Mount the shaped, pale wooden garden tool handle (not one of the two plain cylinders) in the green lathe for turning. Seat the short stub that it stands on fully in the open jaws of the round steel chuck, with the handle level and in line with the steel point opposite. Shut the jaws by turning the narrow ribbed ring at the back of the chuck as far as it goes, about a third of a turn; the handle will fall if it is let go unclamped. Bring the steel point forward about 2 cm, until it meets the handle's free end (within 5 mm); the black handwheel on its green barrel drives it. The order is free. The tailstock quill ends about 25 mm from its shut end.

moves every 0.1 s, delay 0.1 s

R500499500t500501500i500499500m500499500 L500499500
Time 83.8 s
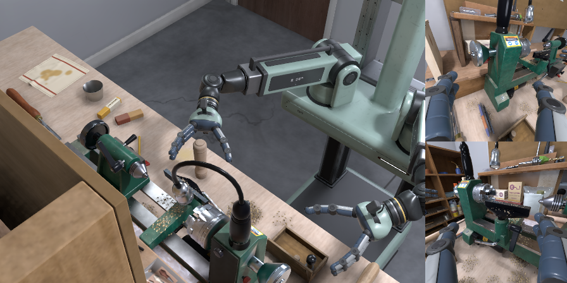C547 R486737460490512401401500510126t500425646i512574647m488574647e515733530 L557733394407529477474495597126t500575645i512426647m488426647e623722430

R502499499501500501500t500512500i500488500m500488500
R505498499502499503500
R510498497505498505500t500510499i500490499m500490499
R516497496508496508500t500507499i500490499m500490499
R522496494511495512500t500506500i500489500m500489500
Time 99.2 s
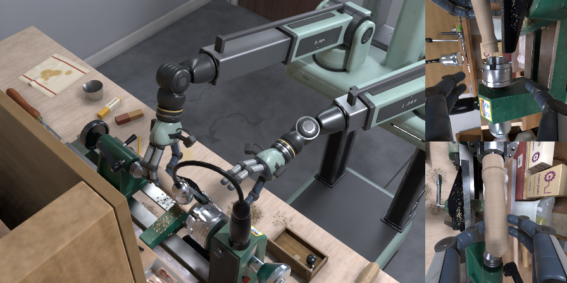C547 R464727432486589456443456430034t500475644i512525646m488526646e491678475 L508730419429520432521598507104t500561645i512440646m488440646e574715471

R506510492497500492500 L490514482485487513500t500499500i500501500m500501500
R508508492496500493500 L489511480485488513500t500494501i500505501m500505501
R508506492497500495500 L486509478484490514500t500499500i500501500m500501500
R508504493497500496500 L483506475484494515500t500499500i500499500m500499500
R506503494498500497500 L481503472484497515500
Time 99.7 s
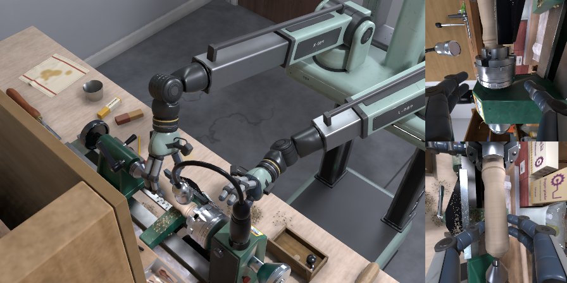C547 R466732429496588453438461432034t500475644i512525646m488526646e487682474 L504735411441494420505599489097t500559646i512444647m488444647e562733469

R505501496 L482500474486499513500
R503500498499500499500 L485499479489500510500
L490499487493500507500
L496499493
hold
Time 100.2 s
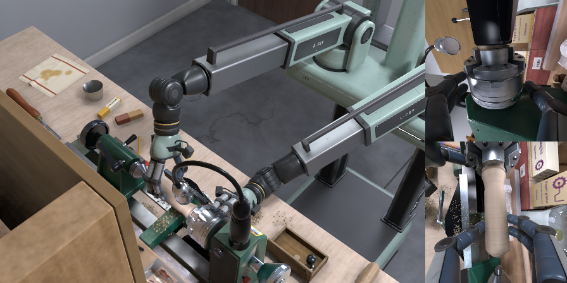C547 R467733427498587451437461433034t500475644i512525646m488526646e488684473 L497735402446470421489595471100t500559646i512442647m488442647e552746460

Lt500499500i500501500m500501500
Lt500488500i500511500m500511500
hold
Li500511500m500511500
Lt500504500i500501500m500499500
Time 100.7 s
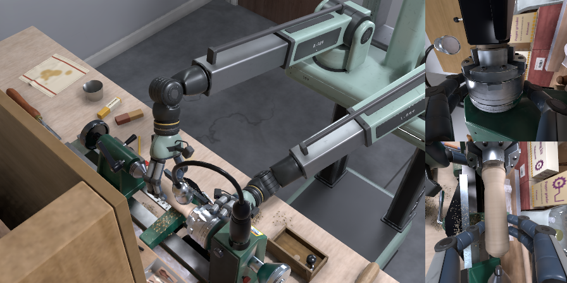C547 R468733427498587451437461433034t500475644i512525646m488526646e487684473 L497735401447468422487595470087t500552646i512447647m488449647e551747459

Lt500490500i500511500m500510500
Lt500474498i500521499m500520499
Lt500466495i500529498m500527497
hold
Lt500464493i500532496m500530496
hold
Lt500465494
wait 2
L501498500505500495500
L502497500511500489500
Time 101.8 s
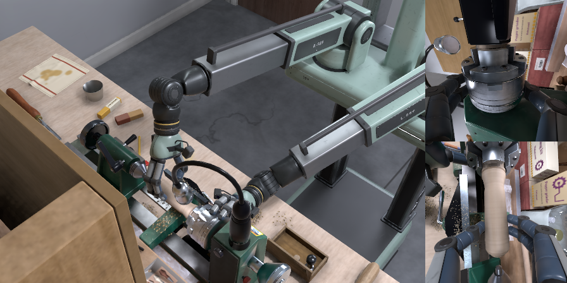C547 R468733427498587451437461433034t500475644i512525646m488526646e487684473 L497735401447468422487595470083t500550646i512449646m488451646e551747459

L502497500515500485500
L502496500517500483500
L502496500518500482500
L502496500519500482500
L501496499519500482500
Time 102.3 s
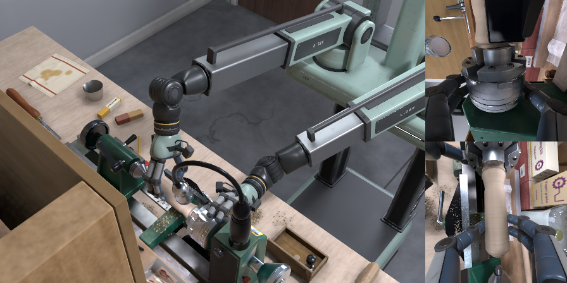C547 R468733428498587451437461433034t500475644i512525646m488526646e487684473 L497735401443491418503599487083t500551646i512449646m488451646e554734461

L501496499519500482500
L501496499519500482500
L501496499519500481500
L501496499519500481500
L501496499519500481500
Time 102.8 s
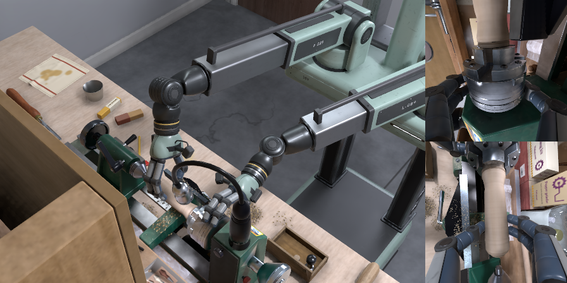C547 R467733427498587451437461433034t500475644i512525646m488526646e488684473 L497734401445523420524596511083t500551646i512450646m488452646e553718460

L500496499519500481500i500529498
L500496499519500481500
L500497499519500481500
L500497499520500481500
Rt500529488i500474489 L500497498520500481500
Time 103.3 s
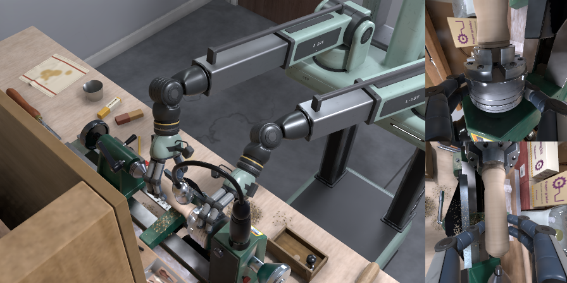C547 R467733427498587451437461433034t500475644i512525646m488526646e487684473 L497734401453553429545583533083t500551646i512450646m488452646e548702455

L500497498520500481500
L500497498519500481500
L500497499518500482500t500473497i500523499m500522499
L500497499513500486500t500491500i500508500m500508500
Lt500501500i500499500m500499500
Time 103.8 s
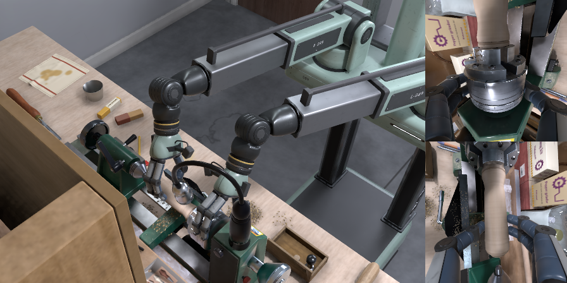C547 R467733427498587451437461433034t500475645i512525646m488526646e487684473 L496734400469578446562560551083t500551646i512450646m488451646e538689445

Lt500503500i500497500m500497500
Lt500505499i500496500m500496500
Lt500506500i500495501m500495501
Lt500503500i500497501
L501499500501500500500i500500501m500498500
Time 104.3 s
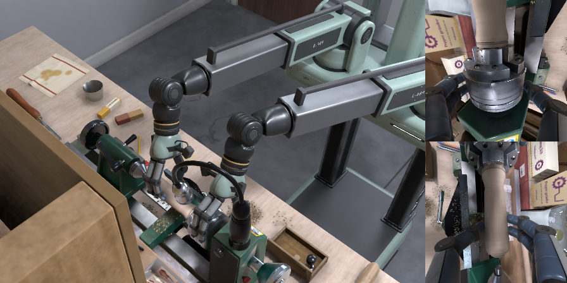C547 R467733427498587451437461433034t500475645i512525646m488526646e487684473 L497734401474584451566552555092t500555645i512445646m488447646e534686442

L501499500500500501500t500499500
L502500500495500505500i500502500
L502500501489500510500
L503501502485500514500
L503501502483500516500
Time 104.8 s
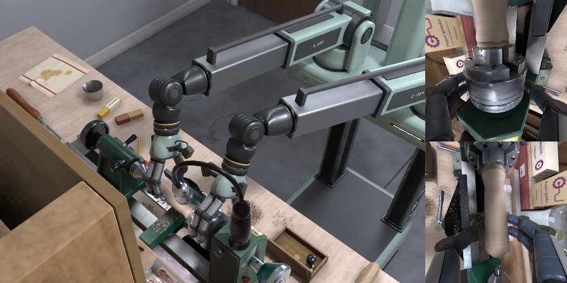C547 R467733427498587451437461433034t500475645i512525646m488526646e487684473 L497734400471581448564556552096t500557645i512444646m488444646e536688444

L502501502483500517500
L502501502483500517500
L502501502483500517500
L503501502482500516500
L502502502482500516500
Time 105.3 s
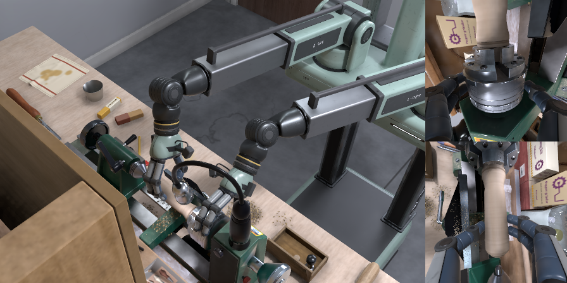C547 R467733427498587451437461433034t500475645i512525646m488526646e487684473 L497734400456558431548580536096t500557645i512445646m488444646e546700454

L502502502482501516500
L501502501483501516500
L502502501483501516500
L501502501483500517500
L501503501483500517500
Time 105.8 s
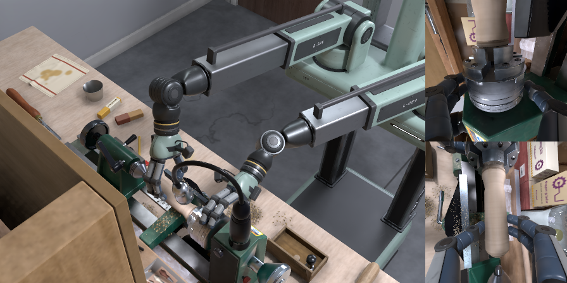C547 R467733427498587451437461433034t500475645i512525646m488526646e487684473 L497734400446528420529595514095t500557645i512445646m488444646e553715460

L501503501483500517500
L500502501482501516500
L500502501482501517500
L500501501482501517500
L500501500482501517500
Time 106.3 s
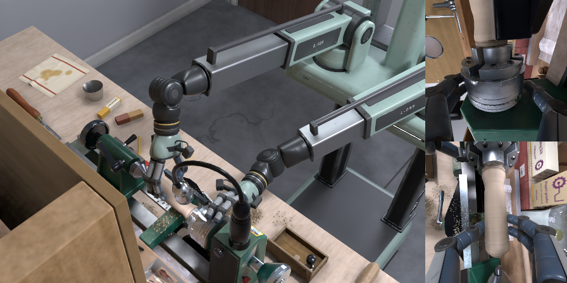C547 R467733427498587451437461433034t500475645i512525646m488526646e487684473 L497735401444496417507599490096t500557645i512444646m488444646e554732461

L500501500483501516500
L500500500488501512500
L500500501
hold
Lt500495500i500507500m500507500
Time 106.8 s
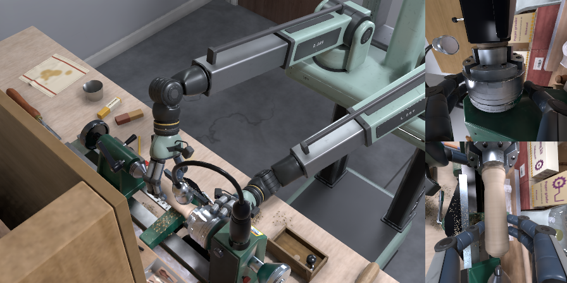C547 R467733427498587451437461433034t500475645i512525646m488526646e487684473 L497735401446470421488595471096t500557645i512444646m488444646e551746459

Lt500489500i500512500m500512500
Lt500489500i500501500m500506500
Lt500494501i500507501m500505501
Lt500481500i500518501m500515501
Lt500468496i500530498m500527498
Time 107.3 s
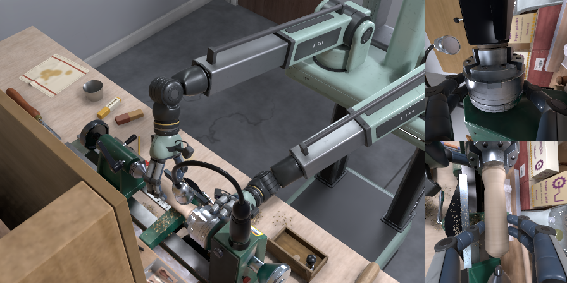C547 R467733427498587451437461433034t500475645i512525646m488526646e487684473 L497735401446468422487595470087t500551646i512447646m488449646e551747459

Lt500467495m500527498
L501499499501500499500t500464493i500532496m500529496
L501498499503500496500
L501497499508499492500
L502497499513499487500i500531497m500529497
L502496499517499483500
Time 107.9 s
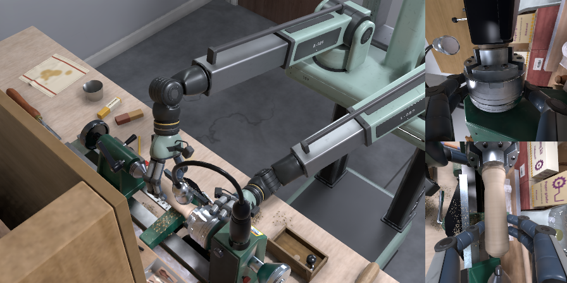C547 R467733427498587451437461433034t500475645i512525646m488526646e487684473 L497735401446470421488595472083t500551646i512449646m488451646e552744459

L502496499519500481500
L501496499520500481500
L501496499520500480500
L501496499520500480500
L501496499520500480500
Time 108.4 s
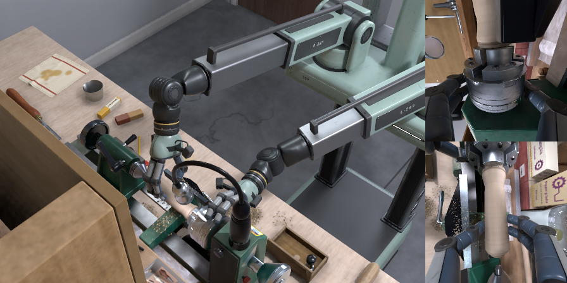C547 R467733427498587451437461433034t500475645i512525646m488525646e488684473 L497735401443503418511599497083t500551646i512450646m488451646e554728461

L501496499520501480500
L501496499520501480500
L501495500520501479500
L501496499520500479500
L500496499521500479500
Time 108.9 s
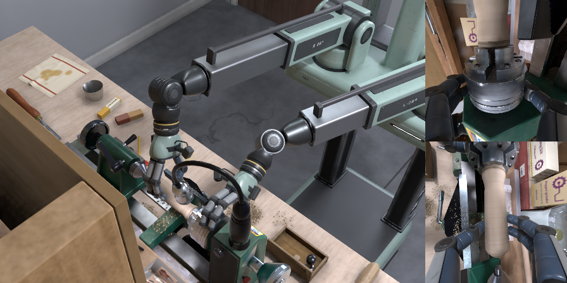C547 R467733427498587451437461433034t500475645i512525646m488525646e487684473 L497734401447534422531593519083t500551646i512450646m488452646e551711458

L500496499520501480500
L501496500515501485500
L502497501509501490500
hold
hold
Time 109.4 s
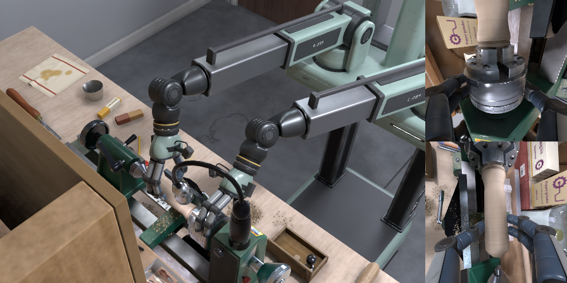C547 R467733427498587452437461433034t500474645i512525646m488526646e487684473 L496734400457561434550577539083t500551646i512450646m488452646e545698452

hold
Rt500523492i500480492m500482495
Rt500508498i500493498m500494499
Rt500499500i500501500m500501500
R503498499t500498500i500502500m500502500
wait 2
L501498501504500494500
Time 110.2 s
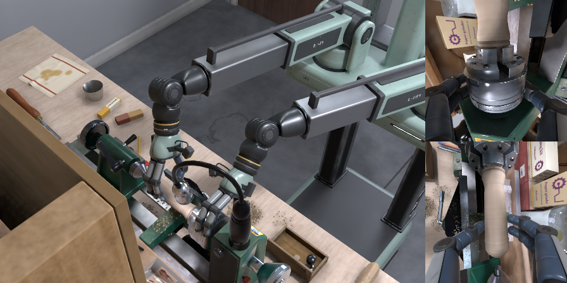C547 R468733427498587452437461432038t500472645i512527646m488528646e487683473 L497734400457562434550577539083t500551646i512450646m488452646e545698452

L501498500509500490500
L500497500515500484500
L500496499519501480500
L499497498520501479500
Rt500499500 L499498499516501484500
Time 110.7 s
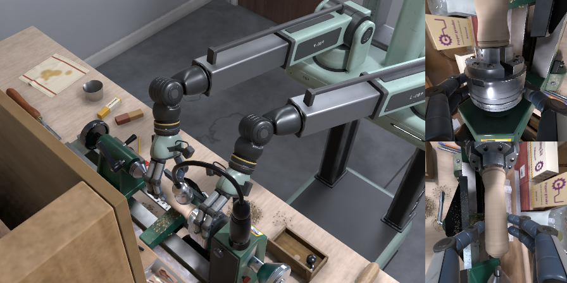C547 R468733427498587451437461432038t500473645i512527646m488528646e487683473 L497733401465575443559565549083t500551646i512450646m488452646e541692448

R501499500t500493500i500505500m500505500 Lt500472497i500522499m500521499
R501497501t500491500i500506500m500506500 Lt500490500i500508500m500507500
R501494503t500489500i500506500m500506500 Lt500501500i500499500m500499500
R502486509t500476500i500516501m500515501 L501498500503500495500t500503500i500498500m500497500
R501478514t500460498i500526501m500526501 Lt500505500i500496501m500496501
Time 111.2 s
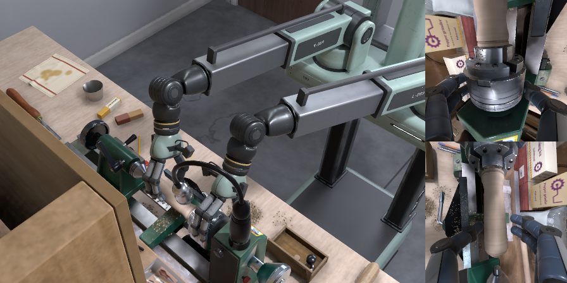C547 R468732427498587451437461432048t500469644i512533646m488534646e487683473 L497733401472583451565554554087t500552646i512447646m488449646e536687443

R499472520498502499500t500446493i500534500m500534500 L501498501500500499500t500508500i500494501m500493501
R496470526496503498500t500446490i500525500m500527499 L502497502497500502500t500505500
R490472528491506498500t500470494i500515500m500517499 L504494506493500506500i500499500m500498500
R484475527488509497500t500500502i500508499 L507492510490500509500t500499500i500502500
R480481527485512497500t500510507m500502500 L512488518488500511500i500502500
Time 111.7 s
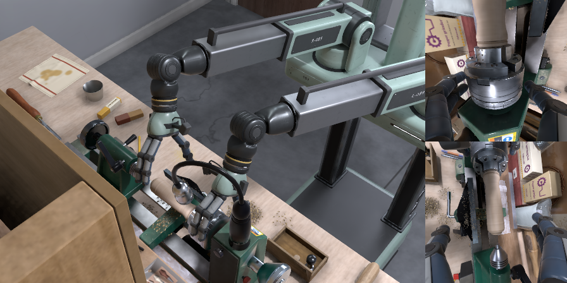C547 R466722434498585448435459436126t500413638i512570647m488572647e487676481 L497733401472582449564555553100t500559646i512441647m488442647e536687444

R478484527482513497500t500510505 L518483526487500512500
R478484530481514498500t500506503 L525476536487500512500
R479482532480515498500 L530471543488500512500
R481479534480515498500 L534469549489500511500
R482477536480516499500 L535469550490500510500
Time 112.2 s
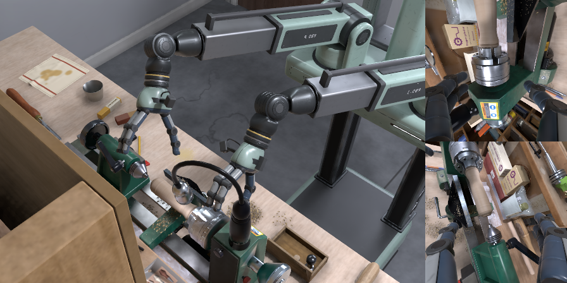C547 R456714447489569428422449463126t500425645i512574647m488574647e484677500 L505724414459565436553574541098t500558646i512443647m488443647e551689461

R483476538480516499500 L534470547491500509500
R482476539480516499500 L530473542492500508500
R481478540480516498500 L523479532493500506500
R479481541481516498500 L516485523495500504500
R475485542481517497500 L509491512
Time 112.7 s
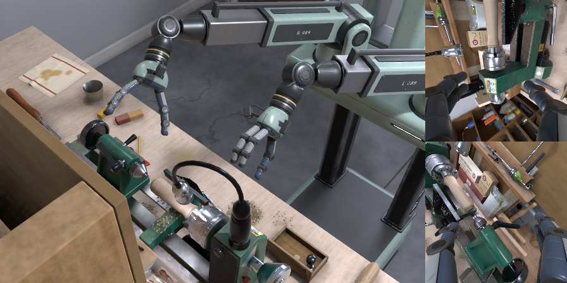C547 R448704462473547416416445497126t500425645i512574647m488574647e487680520 L517713431452551429544584531098t500558646i512443647m488443647e569687481

R471490542482517496500
R466496543482517495500 L502498501
R462502544483517495500
R458510544484517494500
R456517543485517492500
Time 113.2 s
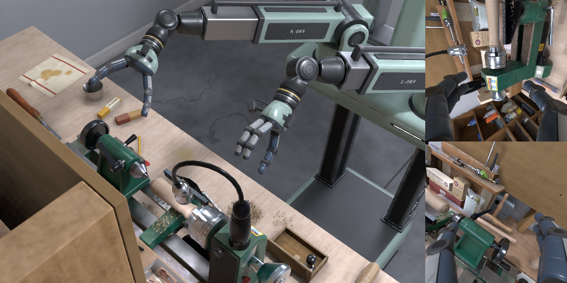C547 R435701479455528415416454530126t500425645i512574647m488574647e487687536 L519712433452550428543585530098t500558646i512443647m488443647e571687484

R454524542486517491500
R453530541487516491500
R454535540489515491500
R455539538490514491500
R457542537491513491500
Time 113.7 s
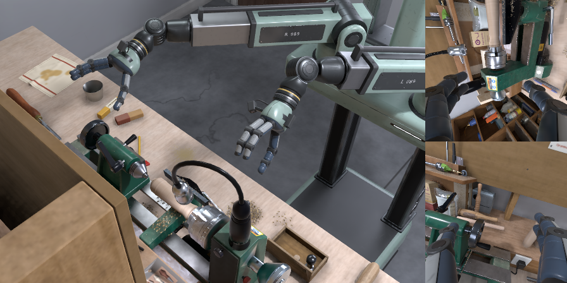C547 R415712496440520423421473555126t500425645i512574647m488574647e478700546 L519712433452550428543585530098t500558646i512443647m488443647e571687484

R459545536492513491500
R461547536492513491500
R463548535493512491500
R467546533493511492500
R472541529495509493500
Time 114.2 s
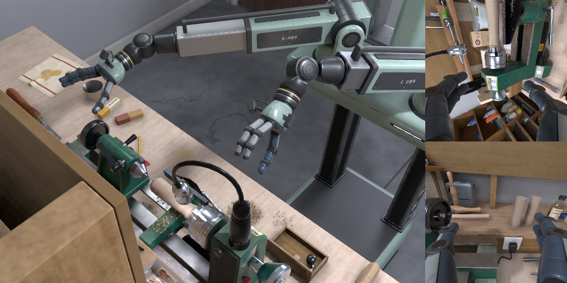C547 R398731511430520432429490570126t500425645i512574647m488574647e467716554 L519712433452550428543585530098t500558646i512443647m488443647e571687484

R480531522496507495500
R486522515497505496500
R493512508
hold
R500501501500501500500
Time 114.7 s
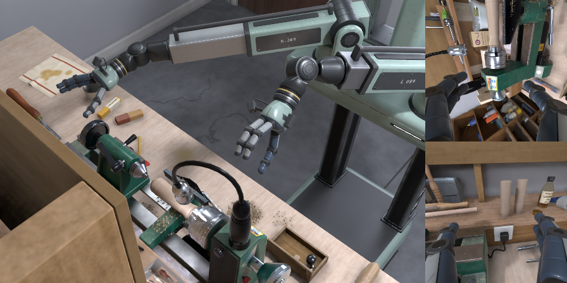C547 R390742519426521436435498576126t500425645i512574647m488574647e461726559 L519712433452550428543585530098t500558646i512443647m488443647e571687484

R500499500
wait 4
R501498499
hold
hold
Rt500498499i500502499m500502499
Rt500491495i500510496m500509496
Rt500482488i500519489m500519489
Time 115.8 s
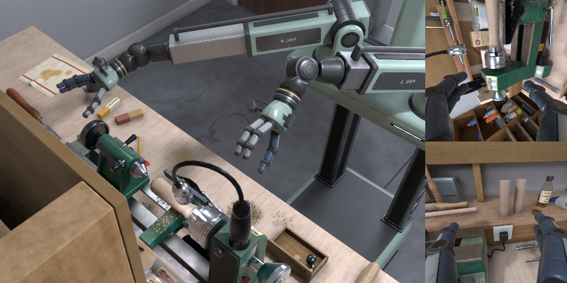C547 R390743519425521437435498576126t500425645i512574646m488574647e461726559 L519712433452550428543585530098t500558646i512443647m488443647e571687484

Rt500478484i500524485m500524485
Rt500482485i500519486m500520486
hold
hold
Ri500502498
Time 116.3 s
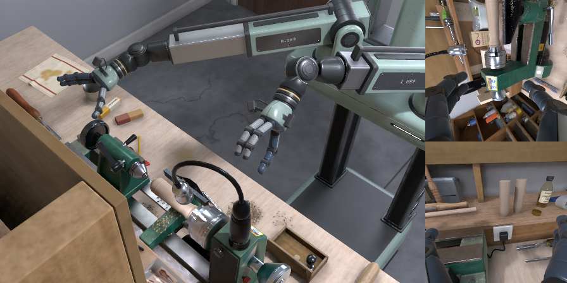C547 R390743519425521437435498576126t500401628i512599631m488600631e461726559 L519712433452550428543585530098t500558646i512443647m488443647e571687484

hold
R496499493
R489499483500501500500
R481499470501502500500
R474500460
R474500456501502501500
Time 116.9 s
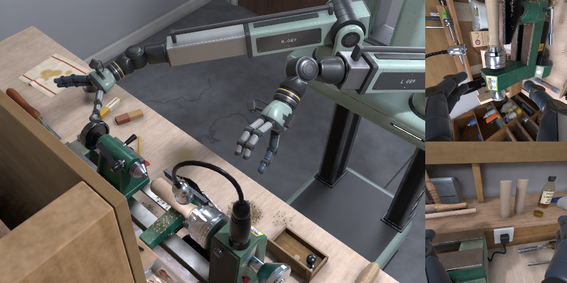C547 R387743515425521438436498577126t500398626i512600630m488602629e458726555 L519712433452550428543585530098t500558646i512443647m488443647e571687484

R479500457500502501500
R493500467500502501500
R510500481
R526496498
R536487514
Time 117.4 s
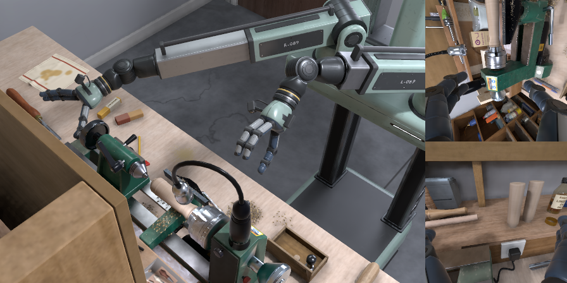C547 R381743500423521440438497578126t500398626i512600630m488602629e453727541 L518712433452550428543585530098t500558646i512443647m488443647e571687484

R535475522
R527463521
R513458509
R498458495 L501499500
R484470481t500498498
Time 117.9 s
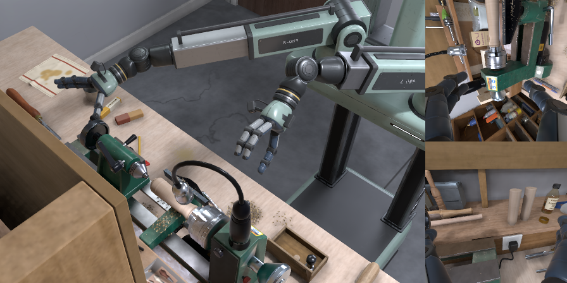C547 R392734506423520440438496579126t500399627i512600630m488602629e464719546 L518712433452550428543585530098t500558646i512443647m488443647e571687484

R473485470
R468504465t500498499
R468523465
R476536473t500499499
R488544486
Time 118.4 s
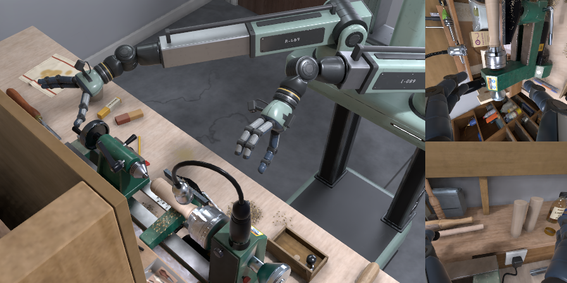C547 R383729496423520439438497578126t500397625i512600630m488602629e454715538 L519712434452550428543585530098t500558646i512443647m488443647e571687484

R503540503
R518529518t500500499
R529512528
R536494535
R535476533
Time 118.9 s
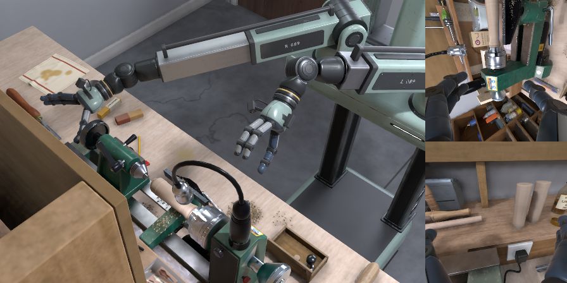C547 R383743497423521440438498579126t500400627i512600630m488602629e455727538 L518712434452550428543585530098t500558646i512443647m488443647e571687484

R529461525t500496497
R515455513
R500457497t500496497
R484469482t500496497
R473484470t500497497
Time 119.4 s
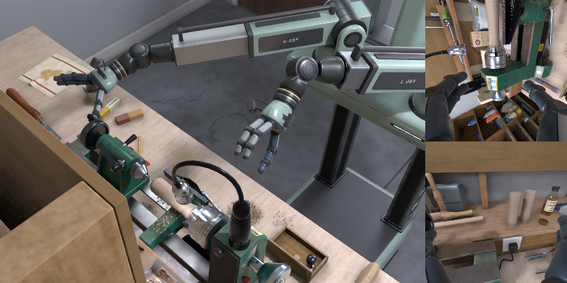C547 R392731506423521440438496579126t500399626i512600630m488602629e464716546 L519712434452550428543585530098t500558646i512443647m488443647e571687484

R468503465
R468521465
R476536474
R488544486
R503540503
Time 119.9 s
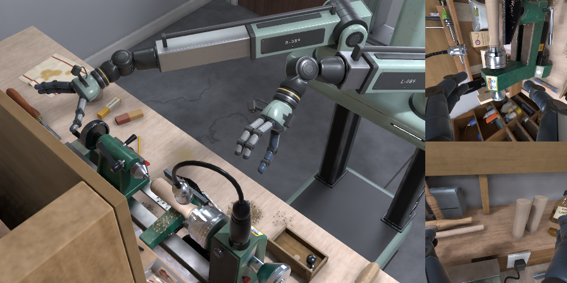C547 R382731495423520439437497578126t500398626i512600630m488602629e452718536 L519712434452550428543585530098t500558646i512443647m488443647e571687484

R518530517t500497496
R529513527
R535495534
R535476533t500494494
R529461526t500493494
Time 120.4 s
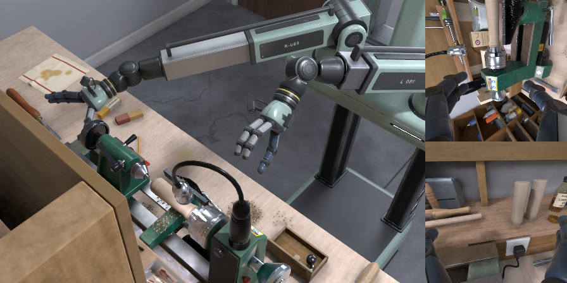C547 R385743498423521440438498579126t500401627i512600630m488602629e458727541 L518712434452550428543585530098t500558646i512443647m488443647e571687484

R515455513t500493493
R500457497t500493493
R484468483t500493493
R473483471t500492493
R473495470t500493493
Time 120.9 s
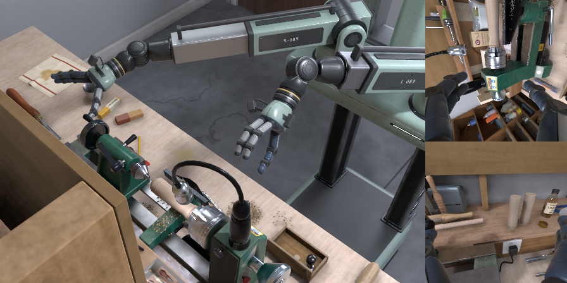C547 R391729504423521440438496578126t500399626i512600630m488602629e463714545 L519712434452550428543585530098t500558646i512443647m488443647e571687484

R481500478
hold
hold
R500500499
hold
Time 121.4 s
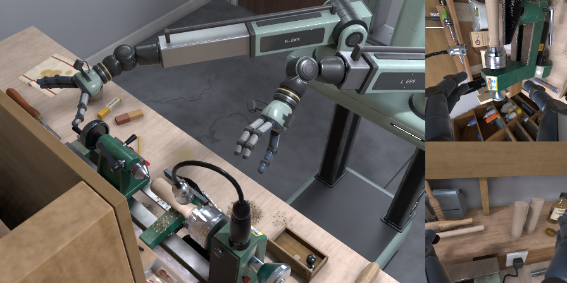C547 R384727497423520439438497578126t500398626i512600630m488602629e455713538 L519712434452550428543585530098t500558646i512443647m488443647e571687484

R499502498
R492514490t500494493
R485528483
R486539485
R494543495t500493493 L500500499
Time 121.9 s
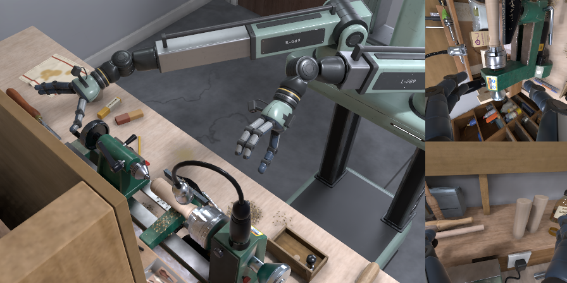C547 R381732493423520439438497578126t500399626i512600630m488602629e453716536 L519712434452550428543585530098t500558646i512443647m488443647e571687484

R510535510
R523523522
R533503532
R536486535
R532468530
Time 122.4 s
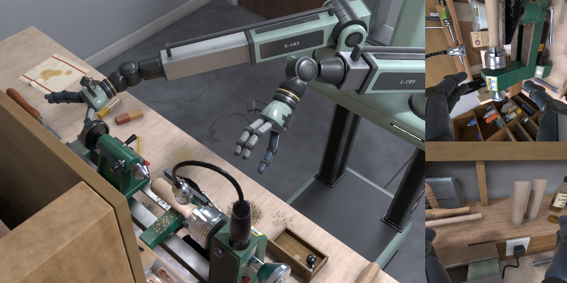C547 R384743498423521440438497579126t500398626i512600630m488602629e456727539 L518712433452550428543585530098t500558646i512443647m488443647e571687484

R523457521
R508456505
R493460490t500493493
R478475476
R470491468
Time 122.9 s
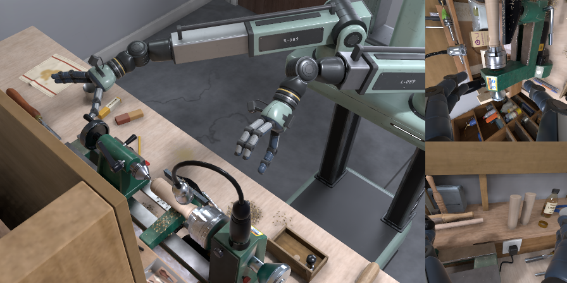C547 R392730505423521440438496578126t500398625i512600630m488602629e464715545 L519712433452550428543585530098t500558646i512443647m488443647e571687484

R467512465
R470528468
R481540478
R494544492
R510536509t500495494
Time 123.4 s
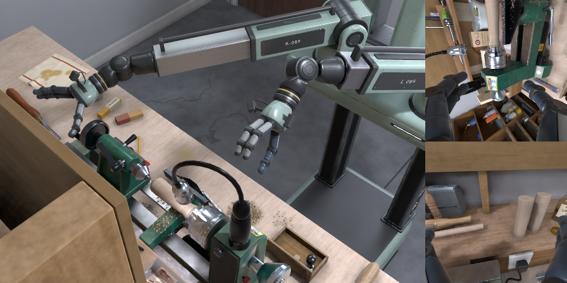C547 R380734493423521439438497578126t500397625i512600630m488602629e452719535 L519712433452550428543585530098t500558646i512443647m488443647e571687484

R523524522
R532504532
R536487535
R532470530
R524458521
